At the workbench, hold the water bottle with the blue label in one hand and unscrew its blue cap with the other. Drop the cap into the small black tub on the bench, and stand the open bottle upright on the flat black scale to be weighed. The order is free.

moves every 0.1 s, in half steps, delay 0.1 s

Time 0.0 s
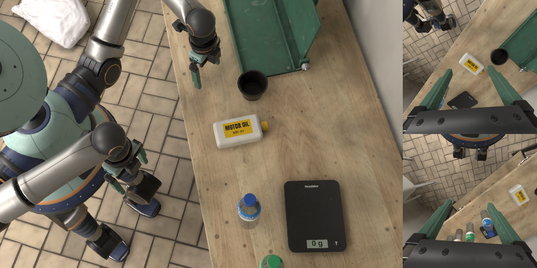C566 R428781343499600500556501583080e366734309 L472797422500600500556500583080e428749476

hold
R510514498504508495500 L500502497500508500500
R527538496510520488500 L501502493498520499500
R546568492520536480500 L502504488498538499500
R561590487528550476500e492520451 L503504484500556500500
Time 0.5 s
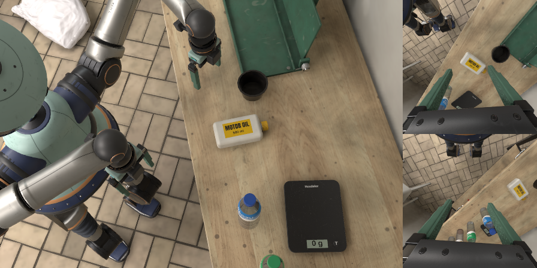C566 R432787342506600505564493577080e365735307 L473798421500600499564500577080e429749476

R571600484534556476500e496524449 L506502481501568498500
R577600484539558476500e505530451 L508500478501572498500
R575594485544558479500e511538454 L508496478500574500500
R575588485548558483500e516544456 L510494479500574500500
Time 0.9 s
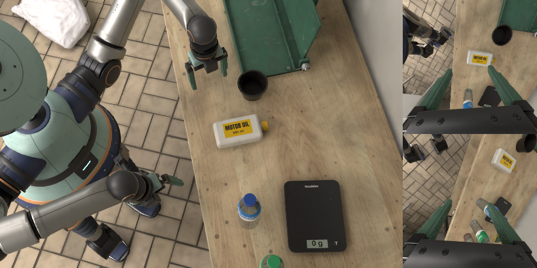C566 R447808339528593523585465539080e365740296 L474798417500600500593500536080e433751475

R577582484553556484500e524552457 L510490479500576500500
R575574483556552487500 L510486479500576500500
R572566483557550491500 L511482478500576500500
R572558483561548494500 L513478479501576498500
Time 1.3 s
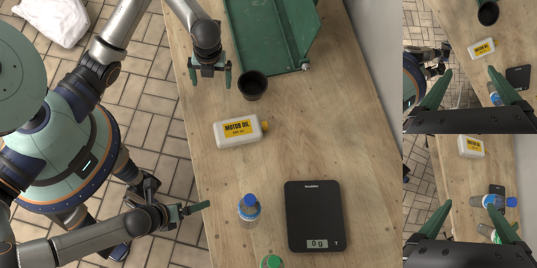C566 R462826336550576541586452486080e370751287 L476795412500600500598500480080e438751471

R570550483562542495500 L513476479501574498500
R568544482565538495500 L515474479498576499500
R567534481568534497500 L515470479500574500500
R565526482570530502500 L516468482500570500500
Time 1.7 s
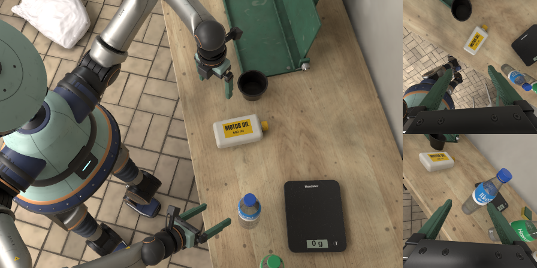C566 R477836333566552554574468440080e375776276 L479790408500600500572500431080e441750466

R557518483561524502500 L511472483500558500500
R543512487550516500500 L509478489500544500500
R526504491530510499500 L505486494500526500500
R510502495511504499500
